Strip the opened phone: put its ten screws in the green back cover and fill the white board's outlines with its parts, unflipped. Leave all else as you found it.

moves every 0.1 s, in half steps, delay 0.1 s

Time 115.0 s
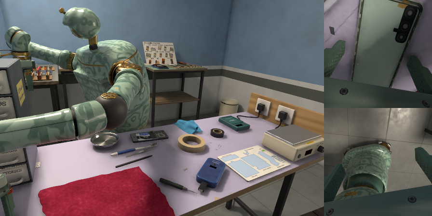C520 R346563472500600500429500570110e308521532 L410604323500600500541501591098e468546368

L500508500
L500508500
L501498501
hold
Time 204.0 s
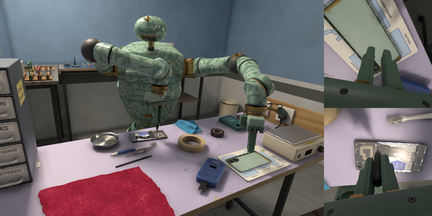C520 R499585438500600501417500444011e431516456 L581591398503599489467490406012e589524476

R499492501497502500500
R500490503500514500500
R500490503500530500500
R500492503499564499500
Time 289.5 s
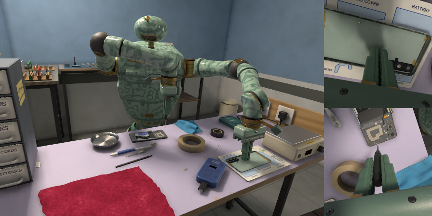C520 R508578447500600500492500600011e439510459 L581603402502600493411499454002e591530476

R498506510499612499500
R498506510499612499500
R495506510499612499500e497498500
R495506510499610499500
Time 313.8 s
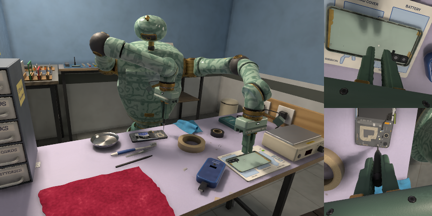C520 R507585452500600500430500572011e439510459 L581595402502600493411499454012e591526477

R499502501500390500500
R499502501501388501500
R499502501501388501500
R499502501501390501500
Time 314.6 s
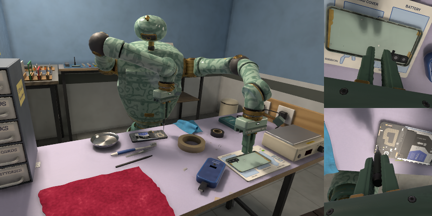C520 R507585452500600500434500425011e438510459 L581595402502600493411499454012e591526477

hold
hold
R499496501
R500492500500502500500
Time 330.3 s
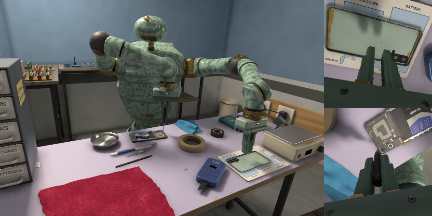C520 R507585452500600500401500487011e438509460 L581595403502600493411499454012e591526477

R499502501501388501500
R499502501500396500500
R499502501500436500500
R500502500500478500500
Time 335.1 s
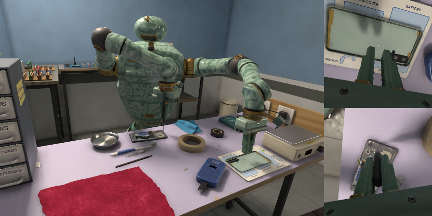C520 R507584451500600500580500440011e440505462 L581595402502600493411499454012e591526477

R500500500
R500502500
R500504503
R500502503
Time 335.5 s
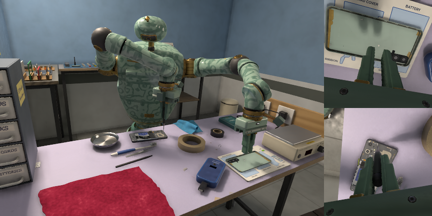C520 R507584451500600500580500440011e440505462 L581595402502600493411499454012e591526477

hold
hold
R500500503
R500496503
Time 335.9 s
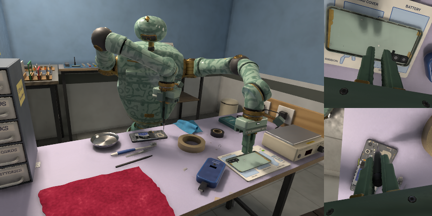C520 R507584451500600499580500440011e440505462 L581595402502600493411499454012e591526477

hold
R500498500
R499502501
R499504501
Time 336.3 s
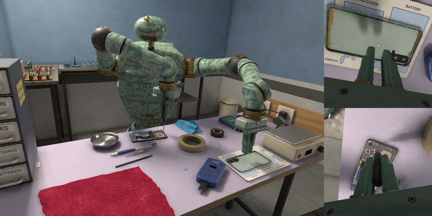C520 R507584451500600500580500440011e440505462 L581595402502600493411499454012e591526477

hold
hold
R500502500500484500500
R501504501500464500500
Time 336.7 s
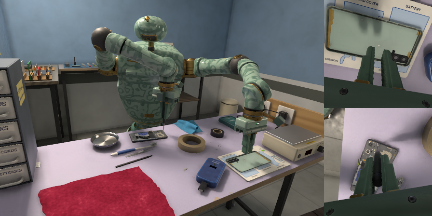C520 R507585452500600500581500441011e440505462 L581595402502600493411499454012e591526477

R501504501500444500500
R501502501501428501500
R501502501501412501500
R501502501500402500500
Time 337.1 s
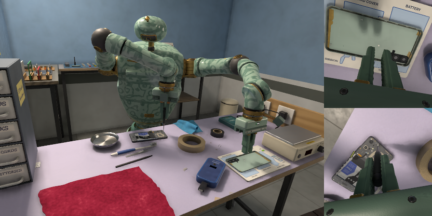C520 R507585451500600500599500483011e440506461 L581595402502600493411499454012e591526477

R501502501500398500500
R501502501501396501500
R501502501501398501500e501498501
R501502501503398500500
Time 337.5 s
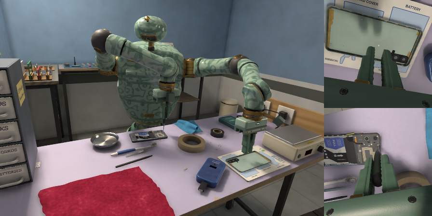C520 R507585452499600500583501556011e440507461 L581595402502600493411499454012e591526477

R500502503501398499500
R500502503500398500500
R500502503501396501500
R501500501501396501500
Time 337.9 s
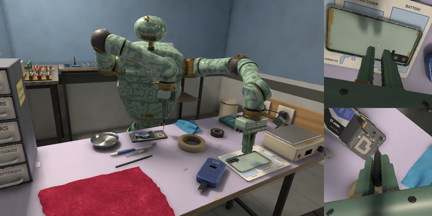C520 R507585452500600499521501598011e440507461 L581595402502600493411499454012e591526477

R500500503501398501500
R500500503501398501500
R500500503501398501500
R500500503503398500500
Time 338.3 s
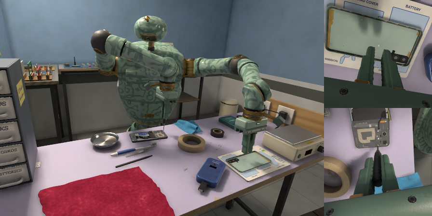C520 R507584452499600499446500584011e440507460 L581595402502600493411499454012e591526477

R499500501503400500500
R499500501501400501500
R499500501500398500500
R499500501500398500500
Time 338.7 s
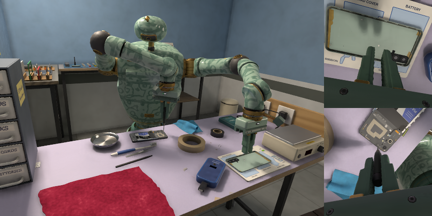C520 R507584452500600500403500523011e439508460 L581595402502600493411499454012e591526477

R499500501501400501500
R499500501501398501500
R499500501501398501500
R499500501501406501500
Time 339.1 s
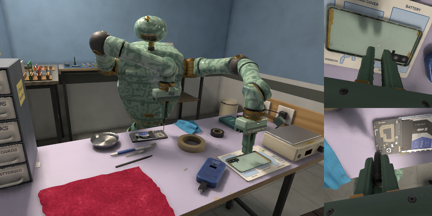C520 R507584452500600500414500449011e438509460 L581595402502600493411499454012e591526477

R499500501500442500500
R499500501500480500500
hold
R500500500
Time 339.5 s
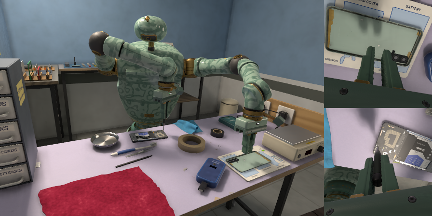C520 R507584452501600500437500422011e438509459 L581595402502600493411499454012e591526477

R500500500499500501500
hold
R501498501
R501496501500500500500
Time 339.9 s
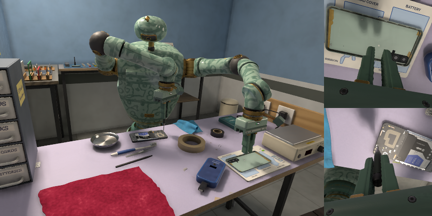C520 R507584452500600500437500422011e438509459 L581595403502600493411499454012e591526477

hold
R499496501
hold
R499496501
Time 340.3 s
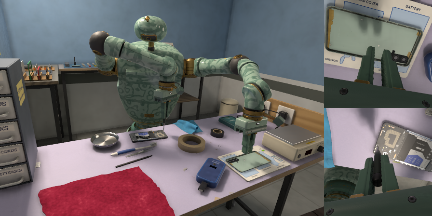C520 R507584452500600500437500422011e438509460 L581595402502600493411499454012e591526477

hold
R501496501
R501494501
R499492501
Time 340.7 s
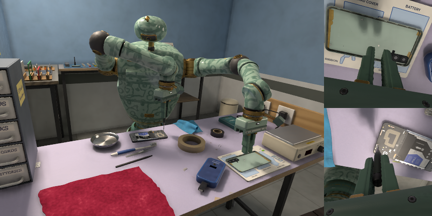C520 R507583452500600500437500422011e438508460 L581595402502600493411499454012e591526477

R499490501
R499490501
R500488500
R501488501
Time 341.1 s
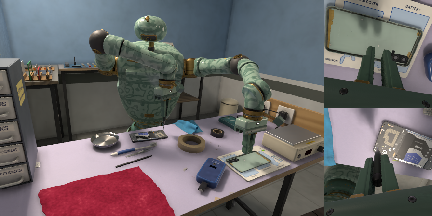C520 R507582452500600500437500422011e438508460 L581595402502600493411499454012e591526477

R500488503
R499490501
R499492501
hold
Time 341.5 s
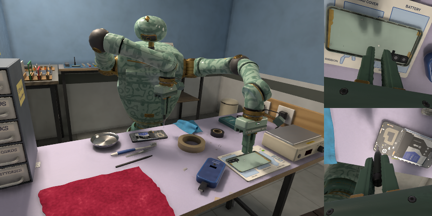C520 R507579452500600500437500422011e438506461 L581595402502600493411499454012e591526477

hold
hold
L494498503500500500503
L475498514507500505500
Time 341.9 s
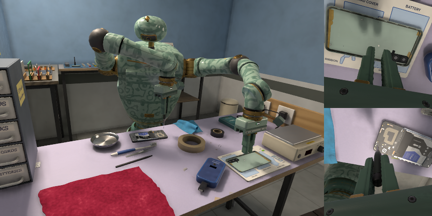C520 R507579452500600500437500422011e438506461 L581595403502600493411499454012e591526477

L451498529514500509495
L426498540521500511500
L411498548526500514500
L407498552528500515500
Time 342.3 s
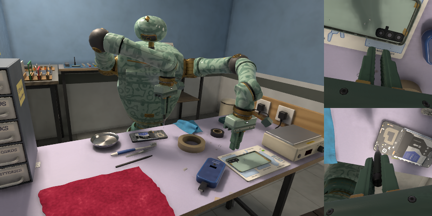C520 R507579452500600500437500422011e438506461 L568595409496600505412499453010e590525476

L408498554529500514500
L405496554530500516500
L405496554529500517500
L405496554528500515500
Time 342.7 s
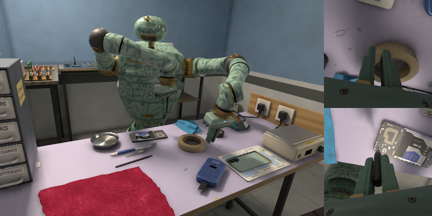C520 R507579452500600500437500422011e438506461 L548594421485595527412499453010e584525472

L405496554529500514500
L407494552529500517500
L407494552529500517500
L407496552528502515500
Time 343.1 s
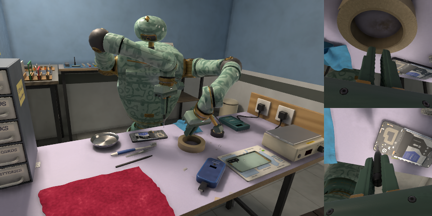C520 R507579452500600500437500422011e438506461 L528593433475585546412500453010e579528469

L410498552526500514500
L428512555518500511500e486522491
L449528554510500508500e501520499
L470526544
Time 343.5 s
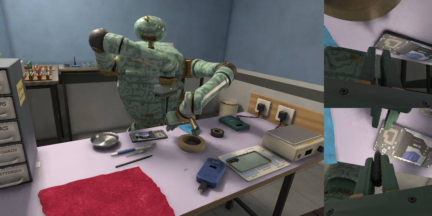C520 R507579452500600500437500422011e438506461 L511595445469574560411500454010e573533466

L481516533
L487508528
L489504524
L494500514
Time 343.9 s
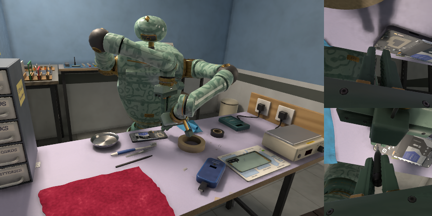C520 R507579452500600500437500422011e438506461 L507599452468573560412500453010e575535466

L497498506
hold
hold
L500500500500500500497
hold
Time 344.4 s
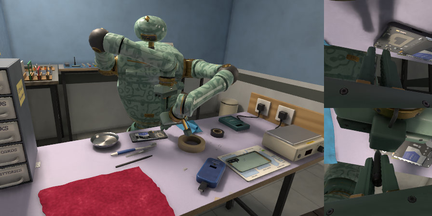C520 R507579452500600500437500422011e438506461 L506599453468573560412500453010e575535466

L500498500500500500497
hold
hold
hold
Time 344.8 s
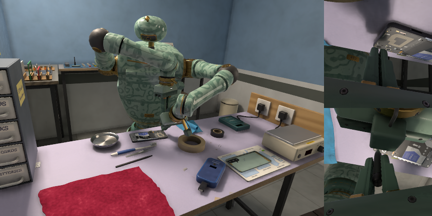C520 R507579452500600500437500422011e438506461 L506599453468573560412500453001e575536466

R500494503
R500488503 L500498503500500500509
R501482501
R501476501
L500500500500500500509
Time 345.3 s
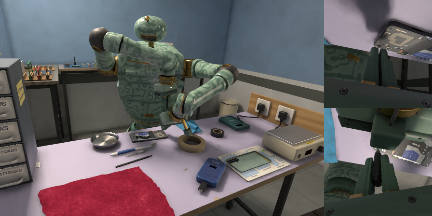C520 R507577452500600500437500422011e438505461 L506598453468573560411500453002e575535466

hold
hold
R500498500
hold
hold
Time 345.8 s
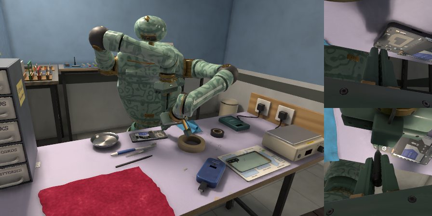C520 R507575452500600500437500422011e437504462 L506599453468573560411500453002e575535466

hold
L509480486
L523460468499500499500
L540452455494500497500
L558456447489500494500
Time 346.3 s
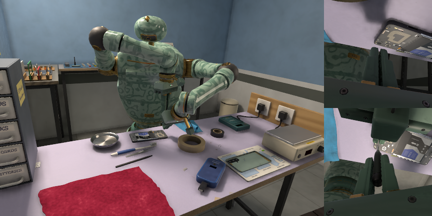C520 R507575452500600500437500422011e437504462 L509595449468573560412500453002e575533466

L575474445479500489500
L586496446474500486500
L590504448472500485500
R499498501500506500500 L593506448471500483500
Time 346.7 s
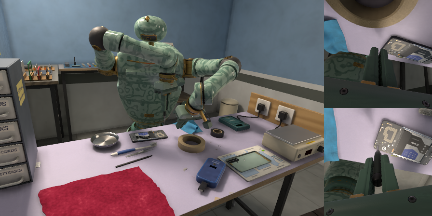C520 R507576452500600500437500422011e437504462 L524589437473583549412499453002e578526469

R499498501500532500500 L592504449468500483500
R499498501499564499500 L592504449468500483500
R499500501499590499500e500490506 L592504446470498484500
R497500500499606499500 L592504446470498484500
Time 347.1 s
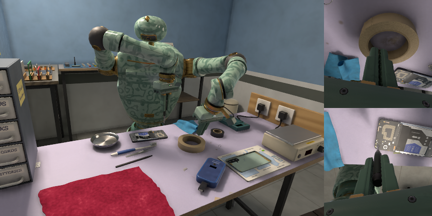C520 R507575452500600500420500440011e437504462 L544591425483594529412499453002e585523473

R497498500499612499500 L592502446468500483500
R497498500499614499500 L593502448470500482500
R496502501499616499500 L592504449471500483500
R497506500499616499500 L587508447471500486500
